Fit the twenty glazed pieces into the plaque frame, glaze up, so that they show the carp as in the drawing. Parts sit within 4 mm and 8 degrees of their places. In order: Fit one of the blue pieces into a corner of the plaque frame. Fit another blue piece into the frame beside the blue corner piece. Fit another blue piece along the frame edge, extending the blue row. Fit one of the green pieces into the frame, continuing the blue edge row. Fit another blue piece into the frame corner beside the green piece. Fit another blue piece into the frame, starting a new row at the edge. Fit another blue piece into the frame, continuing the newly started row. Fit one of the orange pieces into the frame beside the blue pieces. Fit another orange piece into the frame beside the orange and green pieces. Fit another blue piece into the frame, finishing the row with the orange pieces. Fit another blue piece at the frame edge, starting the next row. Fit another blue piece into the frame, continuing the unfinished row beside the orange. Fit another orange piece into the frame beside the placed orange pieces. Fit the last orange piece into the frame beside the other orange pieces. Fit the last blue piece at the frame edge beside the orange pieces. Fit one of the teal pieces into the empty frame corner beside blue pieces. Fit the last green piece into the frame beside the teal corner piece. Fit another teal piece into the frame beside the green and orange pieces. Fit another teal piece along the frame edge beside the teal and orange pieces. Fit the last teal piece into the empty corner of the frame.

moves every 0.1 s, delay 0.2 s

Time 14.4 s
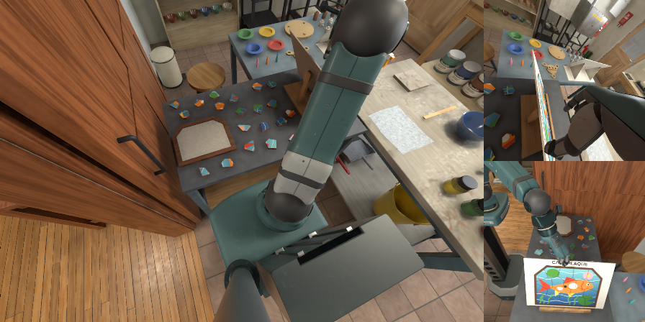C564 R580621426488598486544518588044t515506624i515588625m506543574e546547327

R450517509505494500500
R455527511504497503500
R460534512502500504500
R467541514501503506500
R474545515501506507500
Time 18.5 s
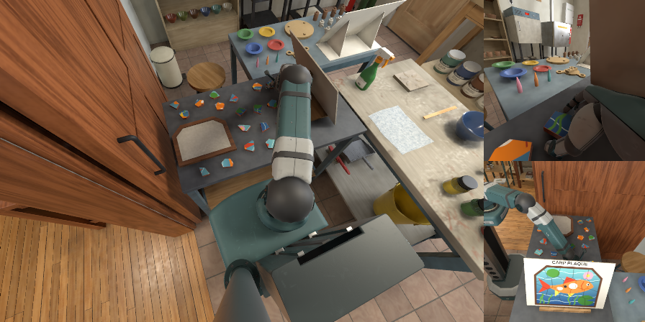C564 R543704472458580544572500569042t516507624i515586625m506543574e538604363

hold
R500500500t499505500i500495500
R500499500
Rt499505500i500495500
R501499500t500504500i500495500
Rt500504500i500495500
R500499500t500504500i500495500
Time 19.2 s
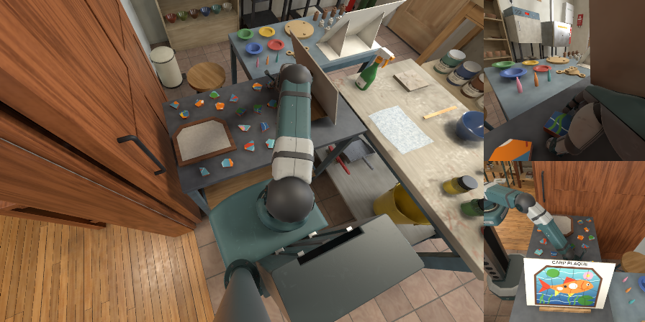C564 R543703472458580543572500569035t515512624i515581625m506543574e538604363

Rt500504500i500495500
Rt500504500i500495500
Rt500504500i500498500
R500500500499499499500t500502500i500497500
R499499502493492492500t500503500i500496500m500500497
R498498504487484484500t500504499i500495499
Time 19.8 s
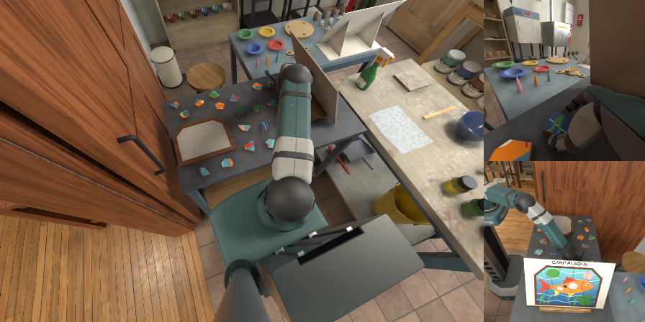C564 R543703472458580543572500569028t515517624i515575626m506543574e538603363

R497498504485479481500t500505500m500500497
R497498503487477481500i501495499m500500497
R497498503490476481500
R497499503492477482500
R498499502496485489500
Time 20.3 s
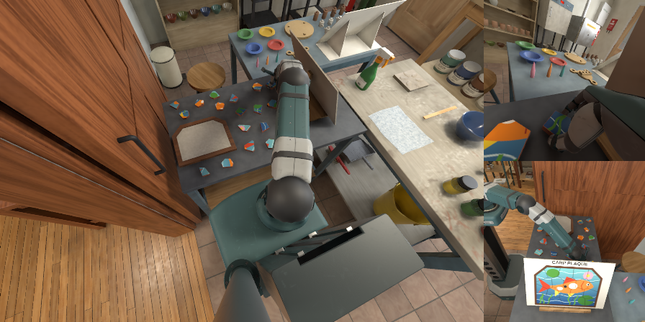C564 R542703473473595515548500587027t515517624i515574625m506543571e537607364

hold
hold
R500500500500500500500
hold
R500498500
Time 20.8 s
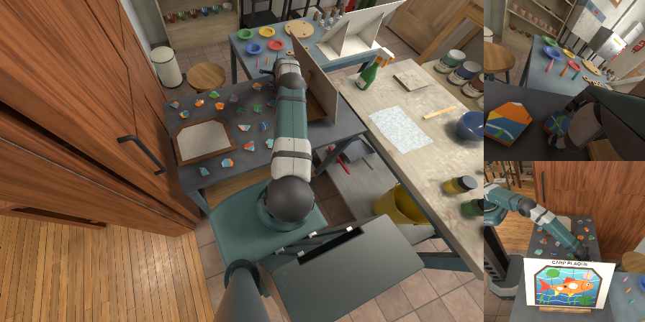C564 R542703473488599504528500596027t515517625i515574625m506543569e536611364

R500492500
R498484498
R488480487500499501500
R477480475499498501500
R469486467499497501500
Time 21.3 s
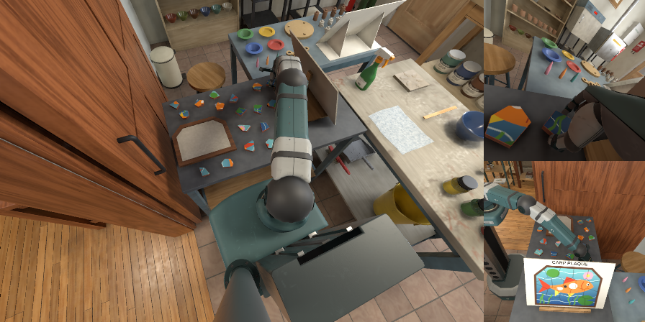C564 R541699472487599504527500596027t515517625i515574625m506543569e536607364

R466493463499497501500
R464497462499496501500
R464499462498496501500
R463500462498496501500
R463500462499496502500
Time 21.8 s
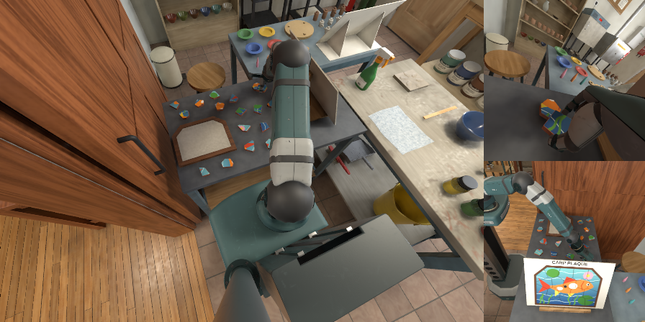C564 R524693453485599503521501598027t515517625i515574625m506543569e529584359

R463500462499495501500
R463500462498495501500
R463500463498495501500
R463500463498494501500
R463500463499494501500
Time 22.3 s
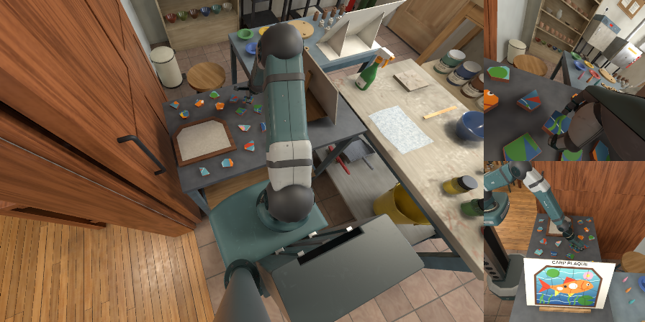C564 R505693433483599500513503599027t515517625i515574625m506543569e520571352

R463500463499494501500
R463500462498494501500
R463500462498493501500
R463500462499492501500
R463500462499492501500
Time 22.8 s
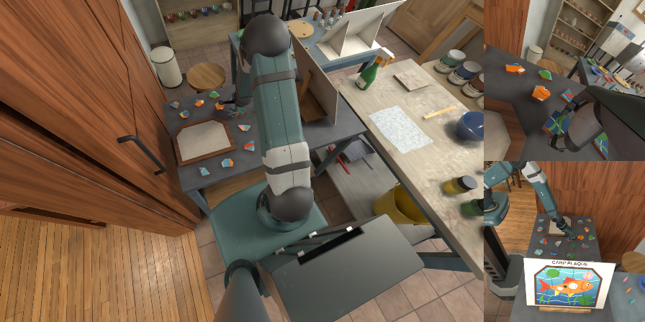C564 R486693412481598495501505600027t515517625i515574625m506543569e511564346

R463501462499492501500
R462500463498492501500
R462500462498491501500
R462500461499491501500
R462499462499491501500
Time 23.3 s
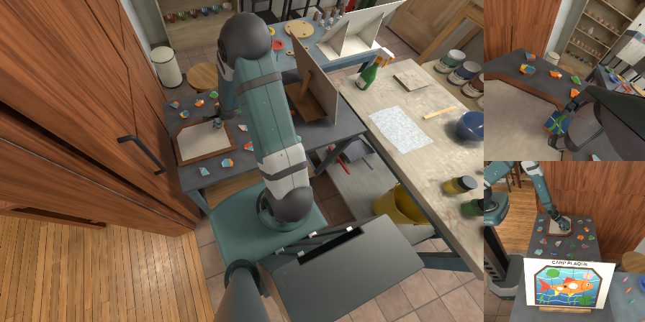C564 R467693392481598491485507599027t515517625i515574625m506543569e500560339

R462500462498491501500
R463500461498490501500
R463500461499490501500
R463501462499490501500
R465501464499490501500
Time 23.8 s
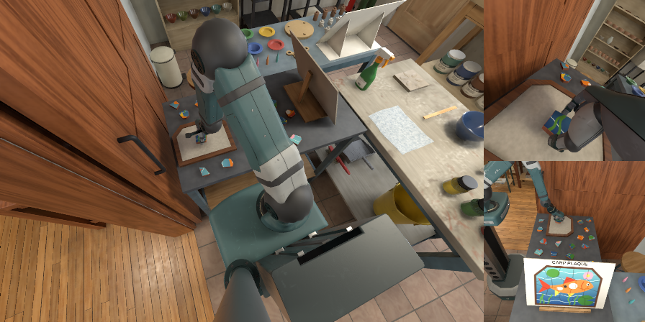C564 R450693373481597486469508595027t515517625i515574625m506543569e489558331

R471502470499492501500
R478503478499494501500
R487502487499497500500
hold
hold
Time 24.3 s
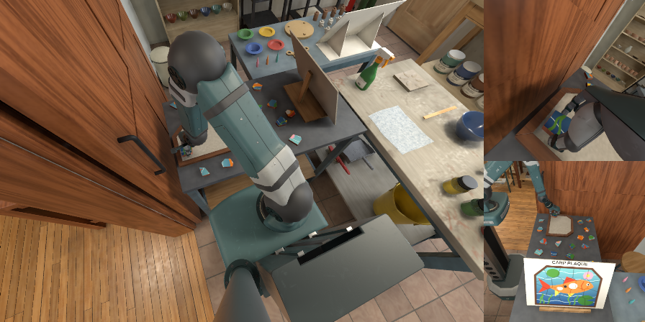C564 R433695356483597481454509588027t515517625i515574625m506543569e480558323

hold
R501501498500501501500
R502503497500501502500
R502505497500501502500
R501506499
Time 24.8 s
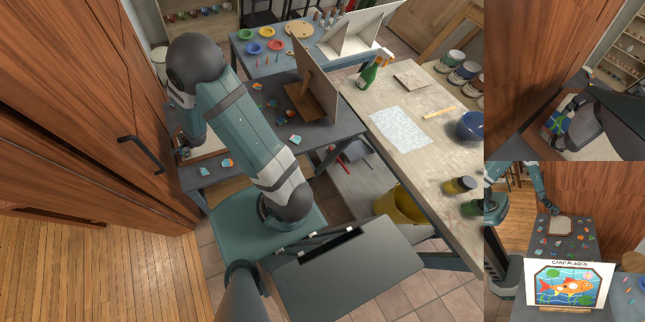C564 R433695355482597481454509588027t515517625i515574625m506543569e479559323

R500506500
R500506501
R500505501
R500503500
R500502500
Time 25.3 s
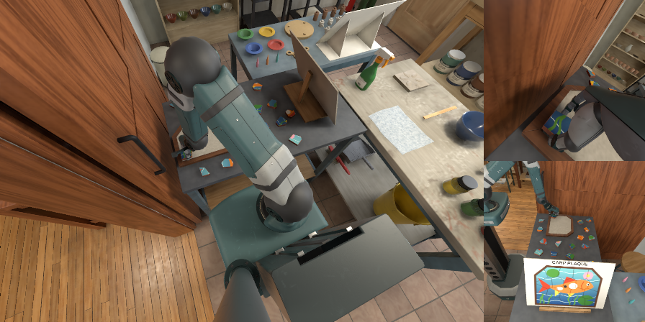C564 R433698354481596481455509589027t515517625i515574625m506543569e477561324

R500502499
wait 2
R500500500
hold
Rt501504500i500497500m500500499
Rt500501500i500499500m500500499
Rt500499500i500501500m500500501
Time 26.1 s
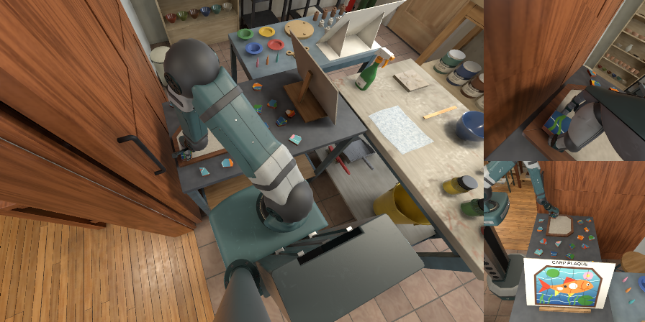C564 R433699354481596481455508589027t515517625i515574625m506543569e477562324

Rt500496500i500503500m500500501
Rt500495500i500505500
Rt500495500i500506500m500500502
Rt500498500i500504500m500500503
Rm500500504
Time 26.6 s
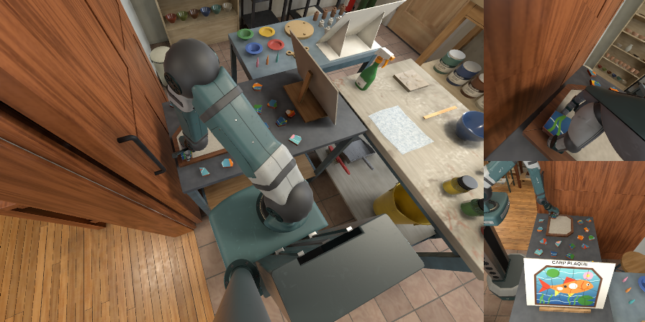C564 R433699354481596481455508589030t515515625i515576625m506543569e477562324

hold
hold
R500491500t500497500i500504500m500500501
R504482501500501500500
R520480508500506502500i500503500
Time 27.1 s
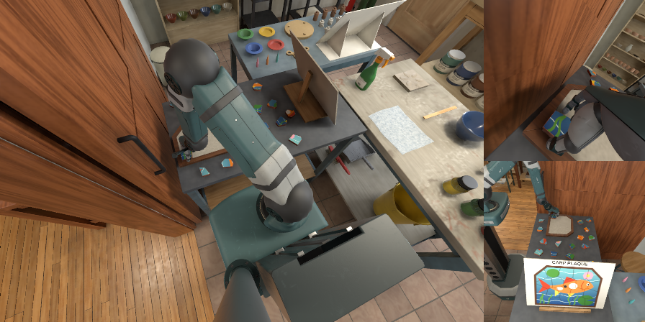C564 R433699354481596481455508589036t515512625i515581626m506543573e477562324

R537485515500513504500
R546492519499516505500
R548497520499518504500
R550499521500518505500
R551500521501519505500
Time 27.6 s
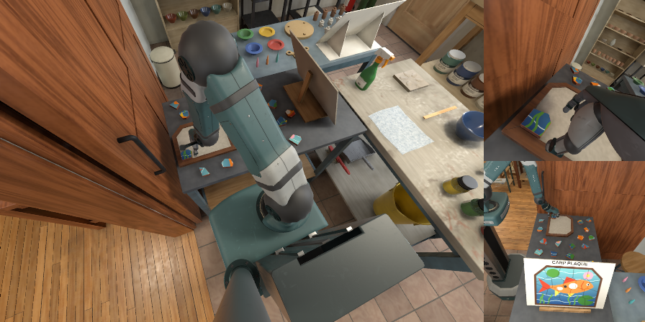C564 R443692359475595484467507594040t515509625i515585626m506543574e486555325

R551501520501519505500
R551501520501519505500
R551501521502519505500
R552501521502520505500
R552501520502520505500
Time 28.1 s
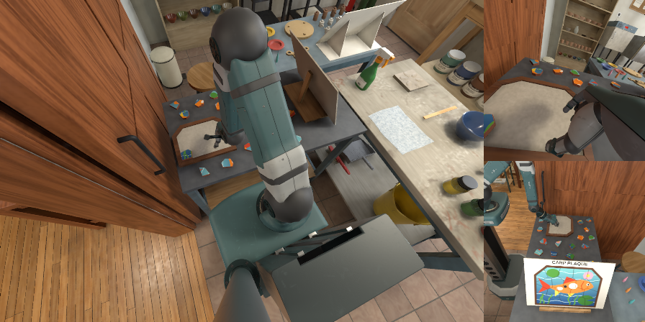C564 R469691369462592495500505600040t515509625i515585626m506543574e499555334

R552501519503520505500
R552501519504520505500
R551501520505519505500
R551502520505519505500
R551503519505519505500
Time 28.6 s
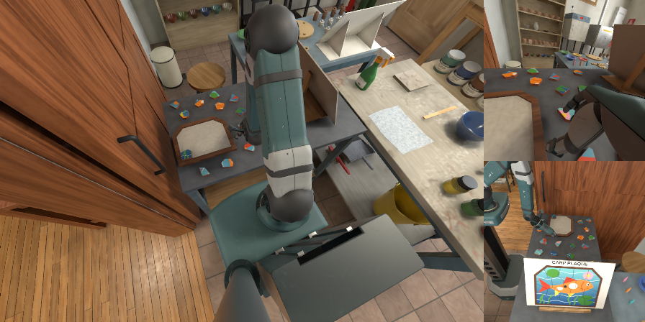C564 R497691381453587517539503592040t515509625i515585626m506543574e514558342

R551507518506518505500
R548512517506517505500
R537517513505513504500
R523519508503508502500
R512513504
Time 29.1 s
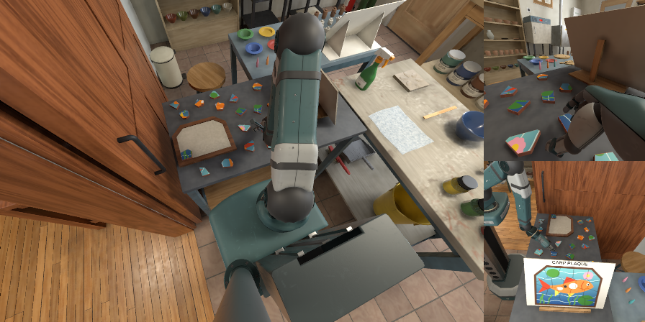C564 R523694392454579540567501574040t515509625i515585626m506543574e530566349

hold
hold
R501500500501500500500
hold
hold
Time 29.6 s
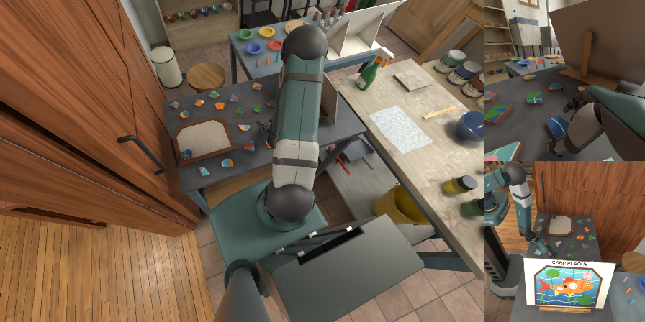C564 R529699394455577546572501569040t515509625i515585626m506543574e534572353

R501503500499499499500t500503500i500495500
R501508499498499498500
R501510500498499498500t500504500
R500509500498499498500i500495500
R500505499499499499500t500502500i500495500
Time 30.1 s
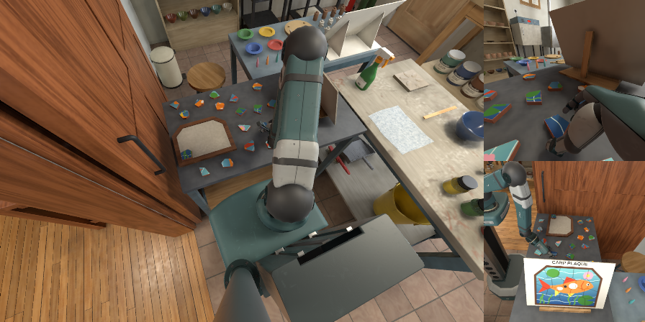C564 R529701394456578545571500570037t515511625i515581626m506543574e534574354

Rt500503500i500495500
Ri500495500
Rt501504500i500494500
Rt500505500i500494500
Ri500500499
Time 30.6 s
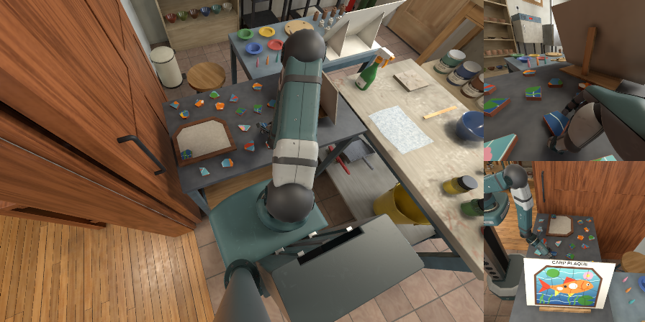C564 R529703394457579543570500571030t515514625i515575626m506543574e534575355

Rt500502499i500497499
R500500500499499499500t500503499i500495499m500500498
R499499502494493493500m500500497
R498498504489486487500m500500497
R498497504487482484500t501504500m500500497
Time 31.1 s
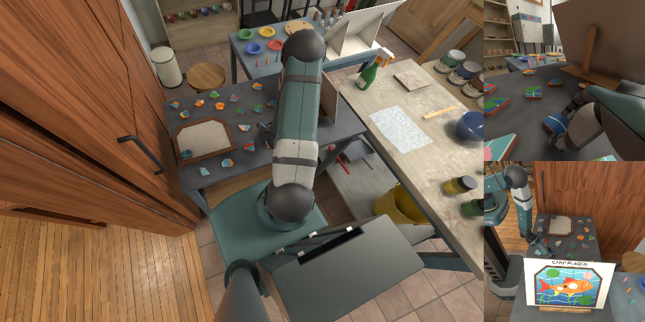C564 R529703394457580542570500571025t515517624i515571625m506543574e534575354

R498498503488480483500
R497498503491479483500m500501498
R497498502493479484500t500504500i501496500
R497499502494479484500
R497499502495479485500
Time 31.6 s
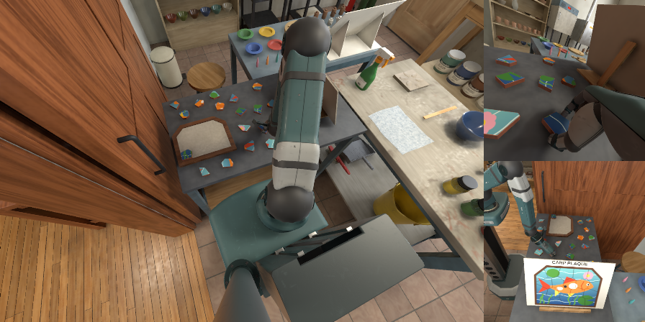C564 R529703395474596513543499590024t516518624i515570625m507543569e532566349

R497500501497487491500
R499500500
hold
R500500500500500500500
Ri500497499
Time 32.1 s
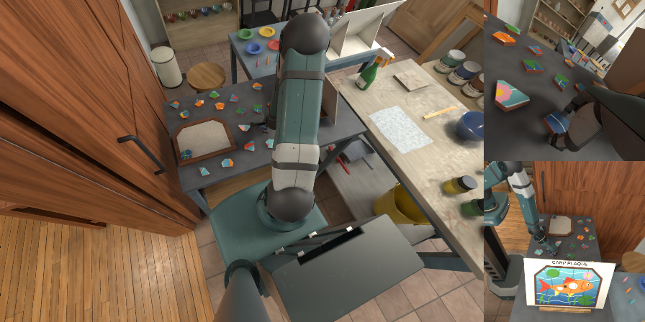C564 R529703395492600501517500599024t515518625i516569626m507544569e531564348

R500499500t500501500i500499500
R500498500t500499500i500501500
R500493500t500497500i500503500
R500489500500501501500t500495500i500505500
R499490499501508506500t500493500i500510500m500500503
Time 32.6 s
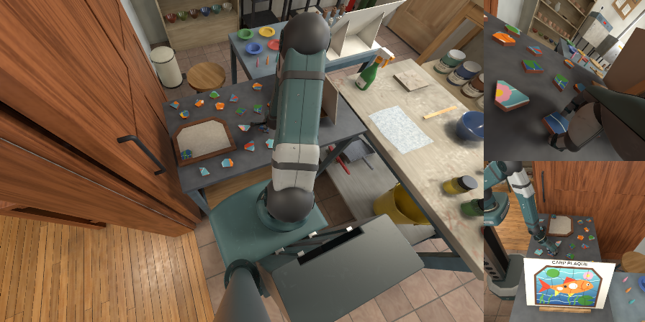C564 R529702395492600501517500599025t515517625i516571626m507544569e531564348

R499494498502513510500t500497500m500499504
R499497499502510507500m500499504
R500499500501504503500t500501500m500500503
hold
hold
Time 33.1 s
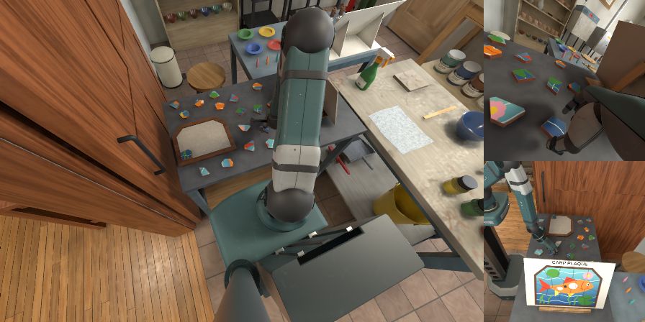C564 R528698395482598506530500595035t515512625i515580626m506543573e531561345

R500504500t500505500i500495500
R500509500
R500510500t500505500i500495500
R500509500500501501500t500504500i500495500
R500506500t500504500i500494500
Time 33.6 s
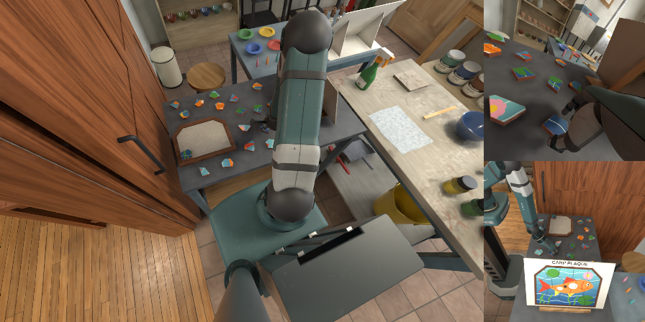C564 R528701395482598505530500595029t515516625i516577626m506544574e531563347

Rt500505500i500494500
Rt500505500i500494500
Rt500501500i500498500
Rt500504499i500495499m500500499
Rm500500497
Rt500507499i500494499
Rm500500497
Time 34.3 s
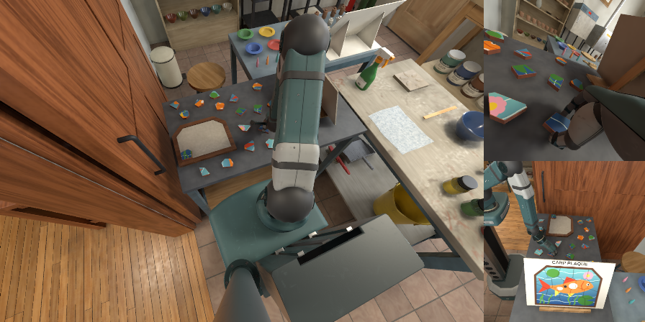C564 R528703395482598506531500595022t515521625i515571626m507544574e531565349

R500498500t500506499m500500497
R500492500
R498485499500499500500
R485481493500496500500
R471481487499493500500
R461487483498491500500
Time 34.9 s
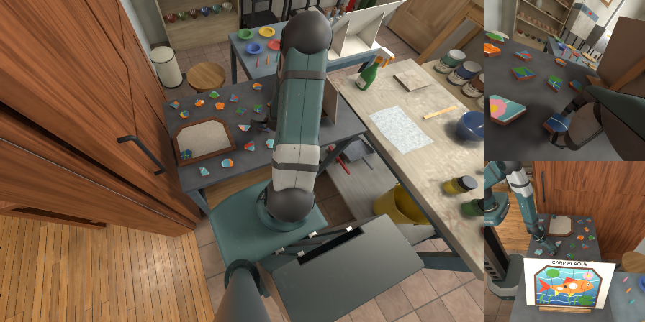C564 R528700394482598506531500595021t515521625i515570626m507544569e531562346

R456494482498489500500
R453498481498488500500
R452499481498488501500
R451500480498488501500
R451500480498487500500
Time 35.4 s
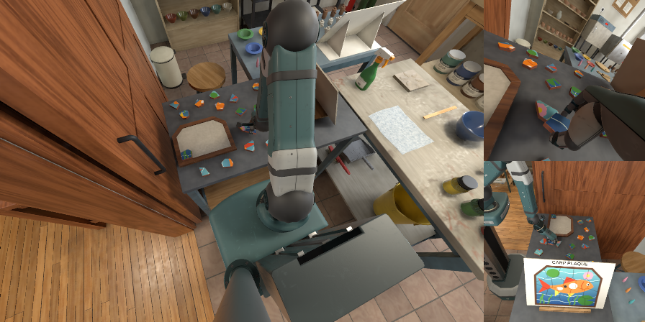C564 R510694386481598500515502599021t515521625i515570626m507544569e519555340

R451500481498487500500
R451500480498487500500
R451500479498487500500
R450500479498487500500
R450500480498487500500
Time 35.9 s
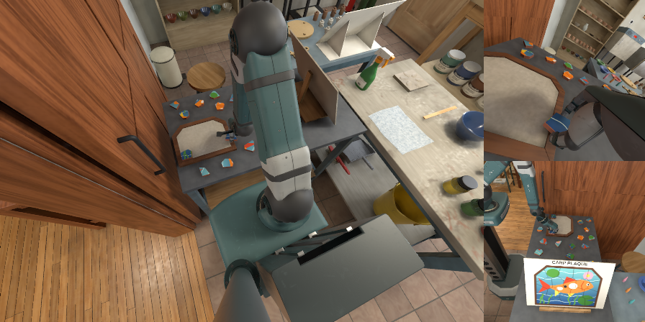C564 R483694375483598492489506599020t515521625i515570626m507544569e505554336

R451500479498487500500
R451501479498488500500
R453501480498488500500
R461502483498490500500
R472503487499493500500
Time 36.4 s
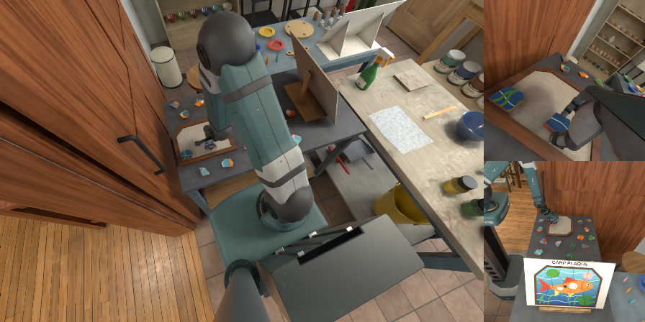C564 R458694364486598485466510593020t515521625i515570626m507544569e491555329

R484502493
hold
hold
hold
R499503498501500501500
